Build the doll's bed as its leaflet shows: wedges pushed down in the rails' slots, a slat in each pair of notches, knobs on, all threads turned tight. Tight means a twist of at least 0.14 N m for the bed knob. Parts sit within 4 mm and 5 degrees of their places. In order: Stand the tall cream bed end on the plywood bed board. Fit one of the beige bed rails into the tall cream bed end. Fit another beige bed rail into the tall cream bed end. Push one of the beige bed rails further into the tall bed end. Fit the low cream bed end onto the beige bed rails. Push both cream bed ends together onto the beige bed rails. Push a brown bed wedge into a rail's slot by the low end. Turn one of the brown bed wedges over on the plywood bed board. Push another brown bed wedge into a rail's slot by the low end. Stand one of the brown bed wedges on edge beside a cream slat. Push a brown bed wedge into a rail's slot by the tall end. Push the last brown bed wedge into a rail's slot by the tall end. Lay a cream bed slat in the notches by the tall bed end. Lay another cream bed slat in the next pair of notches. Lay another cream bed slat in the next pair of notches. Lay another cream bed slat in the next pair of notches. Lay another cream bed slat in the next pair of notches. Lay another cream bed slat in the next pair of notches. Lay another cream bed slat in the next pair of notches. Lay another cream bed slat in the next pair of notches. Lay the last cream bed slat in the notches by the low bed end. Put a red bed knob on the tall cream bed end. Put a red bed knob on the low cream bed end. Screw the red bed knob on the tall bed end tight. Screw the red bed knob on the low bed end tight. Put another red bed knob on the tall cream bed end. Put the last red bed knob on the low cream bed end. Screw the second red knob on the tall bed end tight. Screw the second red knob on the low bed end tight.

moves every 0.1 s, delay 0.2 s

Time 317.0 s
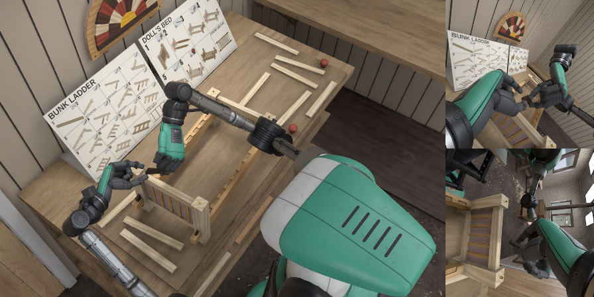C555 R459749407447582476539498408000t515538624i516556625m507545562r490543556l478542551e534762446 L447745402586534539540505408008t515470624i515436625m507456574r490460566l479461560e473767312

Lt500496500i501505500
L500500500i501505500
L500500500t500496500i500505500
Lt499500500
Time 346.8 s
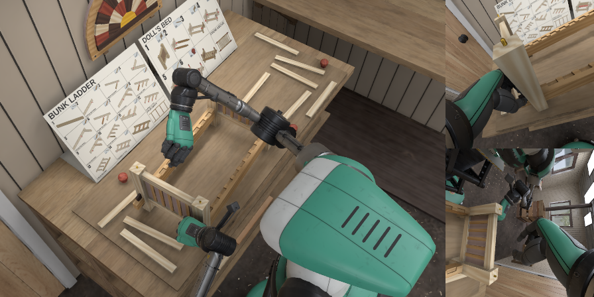C555 R465740410448582476539498408011t515529624i515565625m506543574r490540566l478539559e536756451 L480796382503597525587509452000t517463624i523446626m506455562r490457556l478459551e472775281

hold
hold
L500503500t506481493i500518492
hold
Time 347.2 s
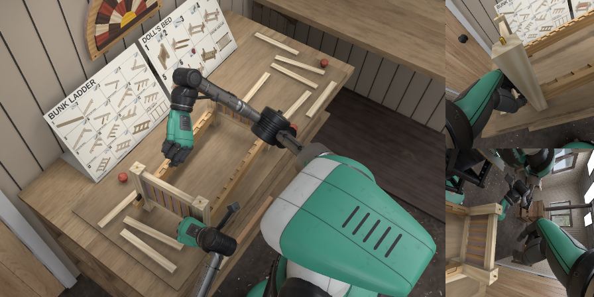C555 R465740410447582476539498408011t515529624i515565625m506543574r490540566l478539559e536756451 L481796382503597525587509452000t517463624i520446626m506455562r490457556l478459551e473775280

Li501517493
L500503499500500500500t505481493i503516494
hold
L500502500t503486495i502512495
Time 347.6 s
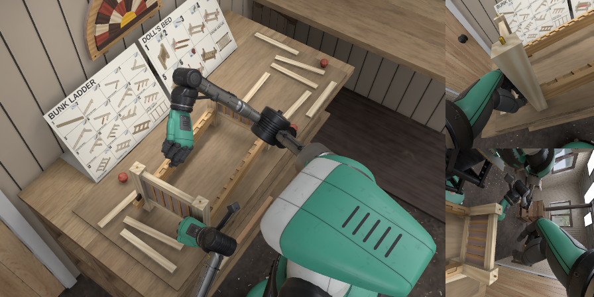C555 R465740410447582476539498408011t515529624i515565625m506543574r490540566l478539559e536756451 L481796382503597525587509452000t518463624i516446626m506455562r490457556l478459551e473775280

Lt500496499i500505499
L500501500t500501500i499500500
Lt500502500i500499500
L500500500t500502500i500499499
Lt499502500i499494501
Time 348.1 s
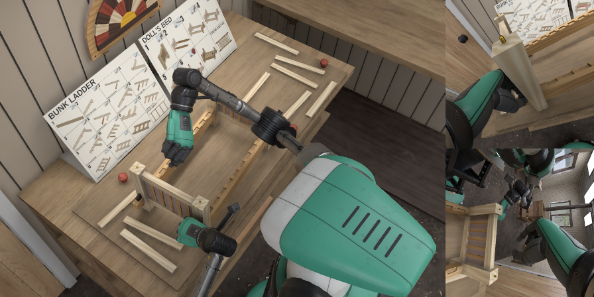C555 R465740410447582476539498408011t515529624i515565625m506543574r490540566l478539559e536756451 L481796382503597525587509452000t518464625i516444627m506455562r490457556l478459551e473775280

L501499500t499505500i498489500m500501502r500501501l500501501
L501498500t498510499i498482498m500501506r500501502l501502503
L500495499t498508500m500501504r500502506l501502505
L499484496t498503500i500495499m500501507r500501504
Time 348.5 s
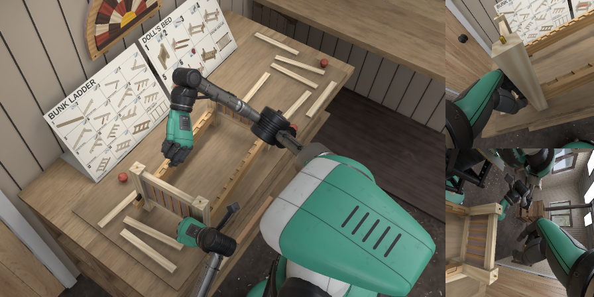C555 R465740410448582476539498408011t515529624i515565625m506543574r490540566l478539559e536756451 L481796382504597525587509452004t517467625i516442627m506455563r490457556l478459551e473775280

L498473493i501503500m500499504
L498467491m500499504r500502503l500500502
L497467491i500503500m500500502r500502503
L496471492m500500502r500501503l500500502e493485500
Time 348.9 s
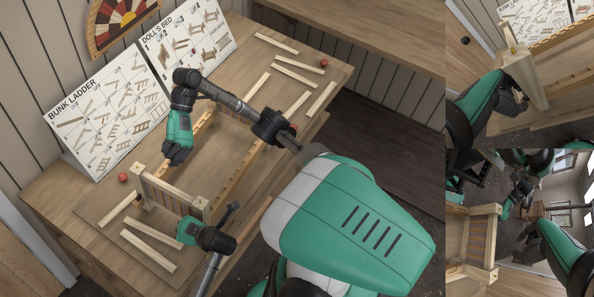C555 R465740410448582476539498408011t515529624i515565625m506543574r490540566l478539559e536756451 L480790381503597525587509452015t515474625i515431625m506456570r490459561l479461556e472773280

L496477493m500500502r500500502l500500502
L497487496m500500502
Lr500499501l501500502
Lr500499501
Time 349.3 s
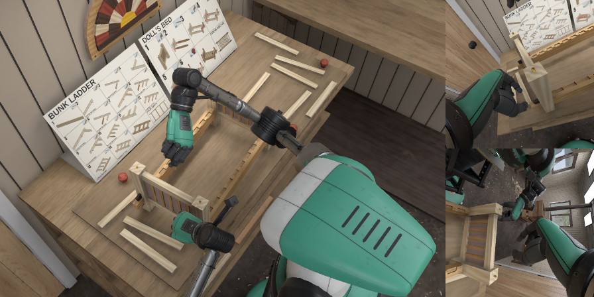C555 R465740410447582476539498408011t515529624i515565625m506543574r490540566l478539559e536756451 L479778377503597525587509452014t515473625i515433625m507456572r490461564l478461558e469768280

hold
hold
L500485500
L500468500
L500455500e489471514
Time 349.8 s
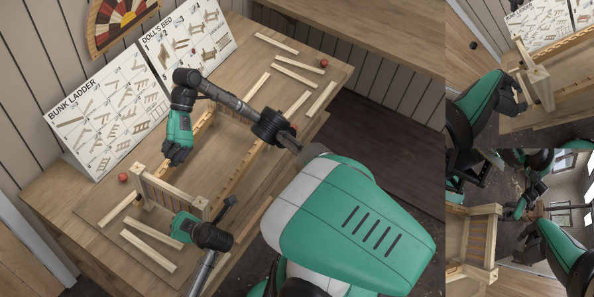C555 R465740410448582476539498408011t515529624i515565625m506543574r490540566l478539559e536756451 L478777377503597525587509452014t515473625i515433625m507456574r490460566l479461560e469767280

L500449500e486453510
L500444500e487441505
L501444500e492437500
L501446500e498439496
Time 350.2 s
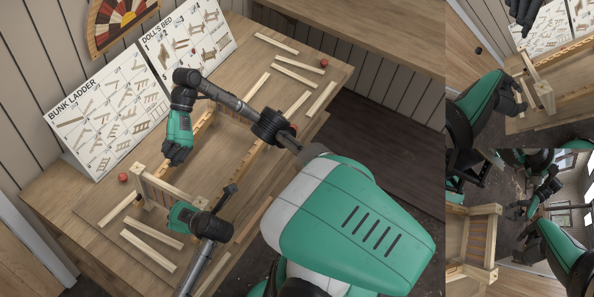C555 R465740410447582476539498408011t515529624i515565625m506543574r490540566l478539559e536756451 L478759377503597525587509452014t515473625i515433625m507456574r490460566l479461560e464755285

L500450500e503449499
L500456500e504462499
L500462500e506466499
L500469500e505475499
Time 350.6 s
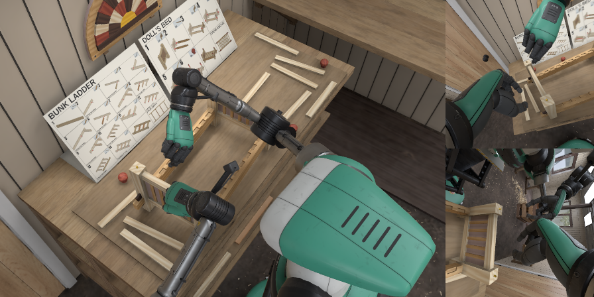C555 R465740410447582476539498408011t515529624i515565625m506543574r490540566l478539559e536756451 L479737377503597524587509452013t515473625i515433625m507456574r490460566l479461560e463730285

L500476500e503485503
L500486500e502493501
hold
hold
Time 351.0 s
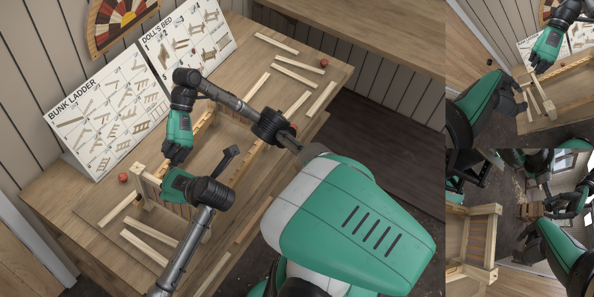C555 R465739410447582476539498408011t515529624i515565625m506543574r490540566l478539559e537756451 L479723377503597524587509452013t515473625i515433625m507456574r490460566l479461560e465719285

hold
hold
hold
hold
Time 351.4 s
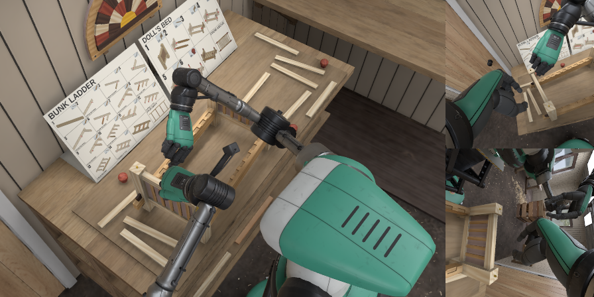C555 R465740410448582476539498408011t515529624i515565625m506543574r490540566l478539559e536756451 L479722377503597525587509452013t515473625i515433625m507456574r490460566l479461560e465719285

hold
B500494497
B500485491
B500474484
B500464478
B500455474
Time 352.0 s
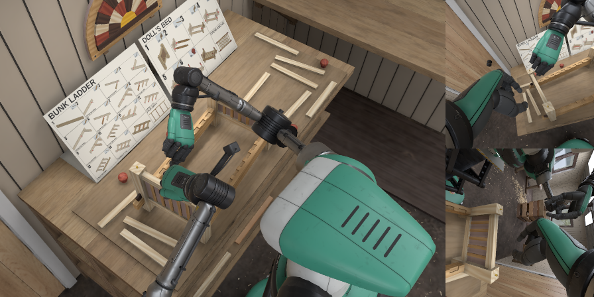C555 R466740412447582477538498407011t515529624i515565625m506543574r490540566l478539559e539756453 L479722379504597525587509451013t515473625i515433625m507456574r490460566l479461560e466719289

B500449470
B500445468
B500444466
B500444466
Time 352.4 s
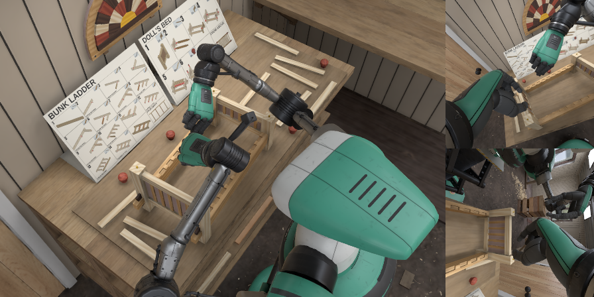C555 R479740438446582481531498405011t515529624i515565625m506543574r490540566l478539559e554756472 L490722404506597524583509444013t515473625i515433625m507456574r490460566l479461560e469719313

B500446468
L501499499 B500451471
B500458474
B500466479
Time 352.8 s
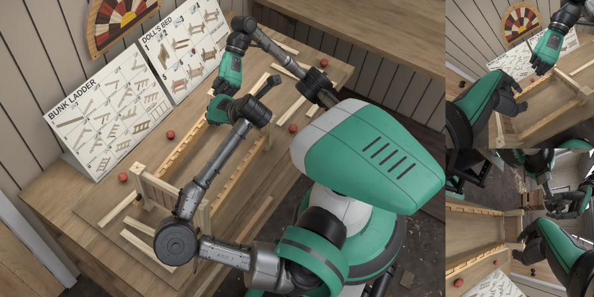C555 R499740468444582486521498402011t515529624i515565625m506543574r490540566l478539559e577756495 L507722433508597523577509436013t515473625i515433625m507456574r490460566l479461560e476719346

B500475485
B500486492
hold
hold
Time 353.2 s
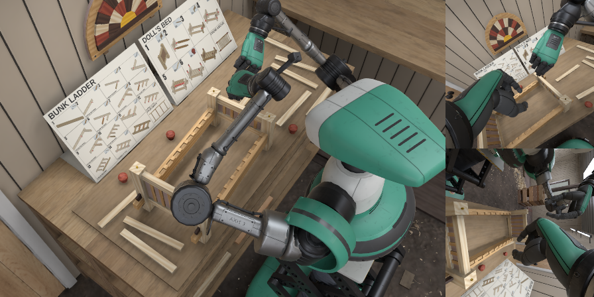C555 R514740487443581489515497401011t515529624i515565625m506543574r490540566l478539559e593756508 L519722452509597522572509432013t515473625i515433625m507456574r490460566l479461560e483719366

hold
hold
hold
R511507507498507499500t501497500i500502500
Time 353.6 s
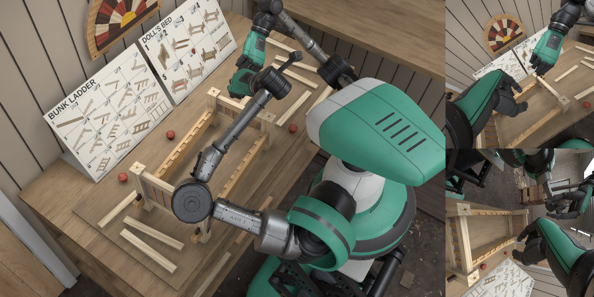C555 R514740487443582490514498401011t515529624i515565625m506543574r490540566l478539559e594756509 L519722452509597523572509431013t515473625i515433625m507456574r490460566l479461560e483719367

R520515511496515497500t501492500i500508500
R529522514494521496500t500486500i499513500
R534525517492525495500t500487500i500513500
R536526520491527495500i500508500
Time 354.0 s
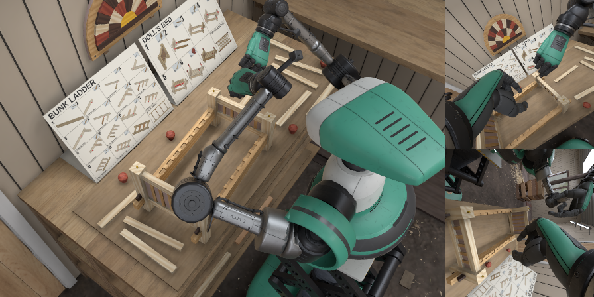C555 R518743490444582494504495400015t515526624i516568625m506543574r490540566l478539559e601759510 L519722452509597523572509431013t515473625i515433625m507456574r490460566l479461560e483719367

R535526520492527495500i500503500
R532524517493524495500t500499500e569488489
R527522514494521496500e554491486
R526522514494520496500e534516480
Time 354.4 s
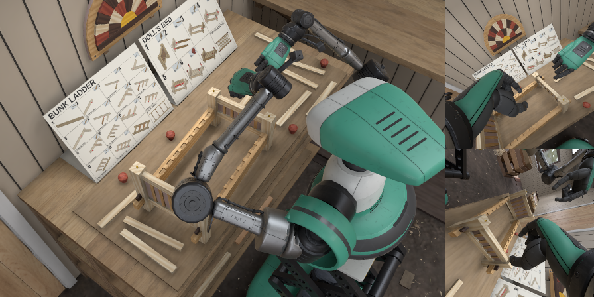C555 R533754499449586505465484408033t515513624i515580626m506543574r490540566l478539559e630763509 L520722452509597523572509431013t515473625i515433625m507456574r490460566l479461560e483719367

R530525518492523495500e523535474
R534527521491526494500e523539468
R536529522492528493500
R537528522492528493500
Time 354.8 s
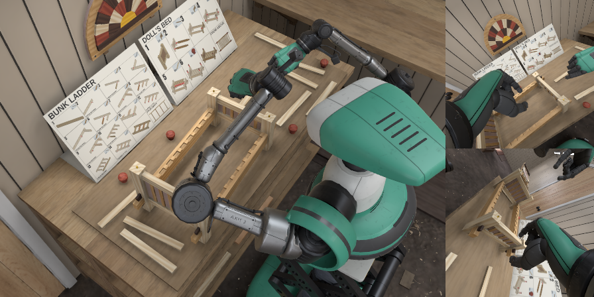C555 R546764506457590511436478426034t515513624i515580626m506543574r490540566l478539559e647768501 L519722452509597523572509431013t515473625i515433625m507456574r490460566l479461560e483719367

R537528521492527494500
R536528521492527494500
R535529522492528493500
R535529522492528493500
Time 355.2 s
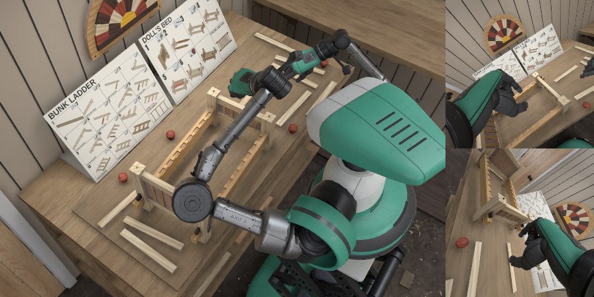C555 R562776516470594514411477461034t515513624i515580626m506543574r490540566l478539559e656781486 L520722452509597523572509431013t515473625i515433625m507456574r490460566l479461560e483719367

R536529522492527494500
R536529522492527494500
R536529522492527494500
R535529521492527494500
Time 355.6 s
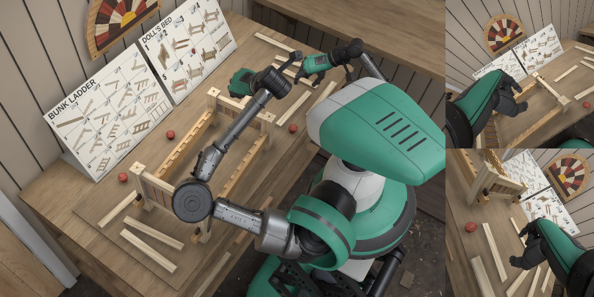C555 R577788525483598513401483502034t515513624i515580626m506543574r490540566l478539559e661787473 L520722452509597523572509431013t515473625i515433625m507456574r490460566l479461560e483719367

R533528520492526494500
R528528518493522495500
R521529514495517496500
R514528509497511497500
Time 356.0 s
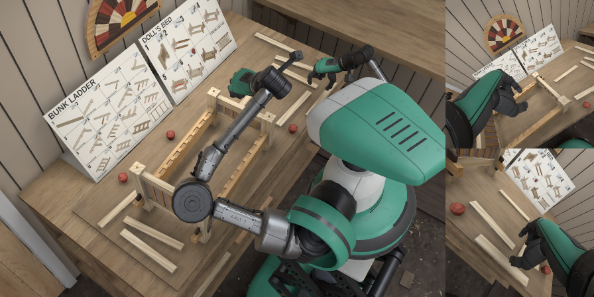C555 R592800534495600505409494542034t515513624i515580626m506543574r490540566l478539559e664789465 L520722452509597523572509431013t515473625i515433625m507456574r490460566l479461560e483719367

R508525504499506498500
R503519501
R500510499500500500500
hold
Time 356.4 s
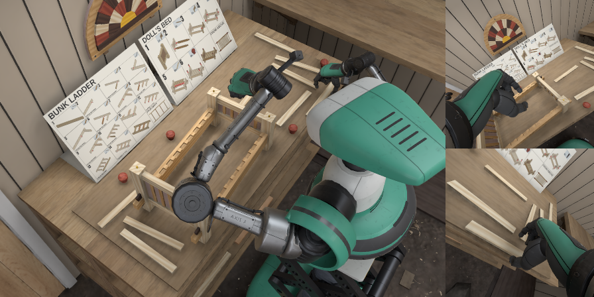C555 R599811538500600500418500558034t515513624i515580626m506543574r490540566l478539559e664791461 L520722452509597523572509431013t515473625i515433625m507456574r490460566l479461560e483719367

R500500500
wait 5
R499499499
hold
hold
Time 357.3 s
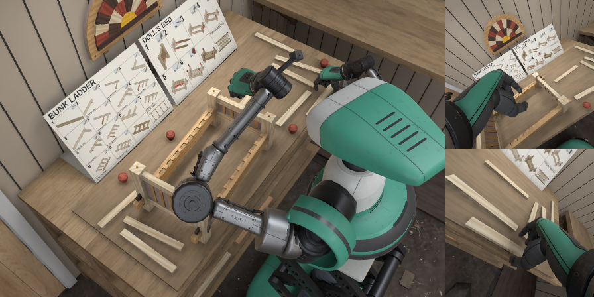C555 R599814538500600500418500558034t515513624i515580626m506543574r490540566l478539559e664791460 L520722452509597523572509431013t515473625i515433625m507456574r490460566l479461560e483719367

hold
R501507501t500505500i500495500
R502514502
R501512501t500505500i500495500
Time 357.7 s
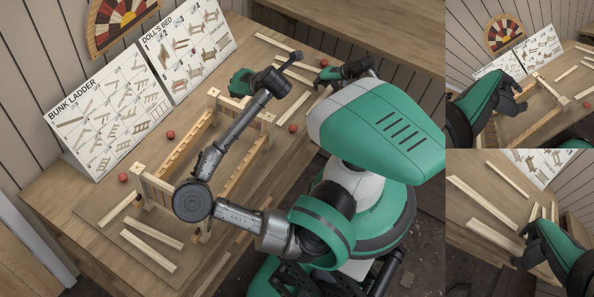C555 R599814538500600500418500558033t515513624i515580626m506543574r490540566l478539559e664791460 L520722452509597523572509431013t515473625i515433625m507456574r490460566l479461560e483719367

R500507501t500504500i500494500
Rt500504500i500494500
Ri500494500
Rt500504500i500494500
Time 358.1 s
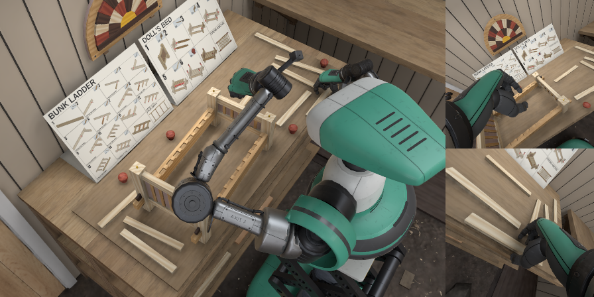C555 R600819539500600500418500558024t515519624i515573626m506543574r490540566l478539559e663792459 L520722452509597523572509431013t515473625i515433625m507456574r490460566l479461560e483719367

Rt500504500i500494500
Rt500504500i500494500
Rt500504500i500494500
Rt500504500i501494500
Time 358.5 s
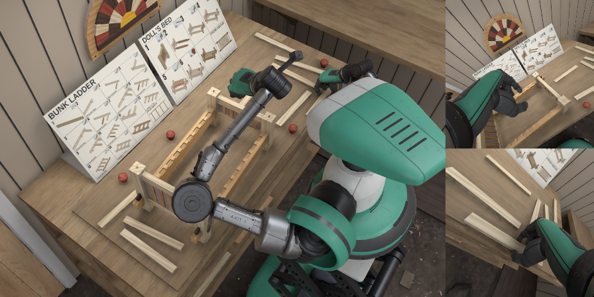C555 R599819539500600500418500558016t515523624i515566626m506543574r490540566l478539559e663792459 L520722452509597523572509431013t515473625i515433625m507456574r490460566l479461560e483719367

Rt500504500i501494500
Rt500502500i500496499
Rt500506498i501492497m500500498r500500499l500501499
Rt501511497i502488496m500500497r500500497l501500497
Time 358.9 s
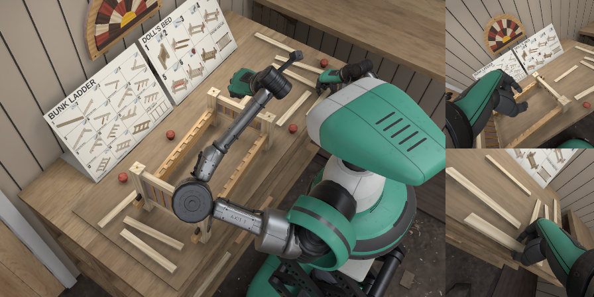C555 R599819539500600500418500558012t515526625i516562626m506543574r490540566l478539559e663792459 L520722452509597523572509431013t515473625i515433625m507456574r490460566l479461560e483719367

Rt501513497i502488496l501501497
R500497499t501514497m500500497r500500497
R499485498i501488496m500500497r500500497l501501498
R496471496499499502500m500500497l500500498
